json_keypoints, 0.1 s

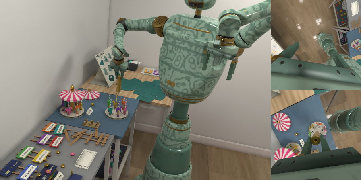R 228 -367 281, -23 -12 -97, -48 88 0, 28. L 300 350 593, 0 0 -100, 0 -100 0, 110. Base. Camera 1250 880 948, -62 -66 -42, -76 65 11
{"right": {"points": [255.3, -352.9, 397.1, 239.6, -388.4, 281.1, 216.6, -346.6, 281.2]}, "left": {"points": [299.5, 350.3, 712.6, 299.6, 285.4, 592.5, 299.5, 415.4, 592.7]}, "base": [0.0, 0.0, 0.000]}

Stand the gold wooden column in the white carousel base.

{"right": {"points": [255.4, -353.1, 363.1, 238.4, -385.8, 247.0, 218.2, -349.1, 247.2]}, "left": {"points": [299.7, 350.1, 712.6, 299.8, 285.2, 592.5, 299.7, 415.2, 592.6]}, "base": [0.1, 0.1, 0.000]}
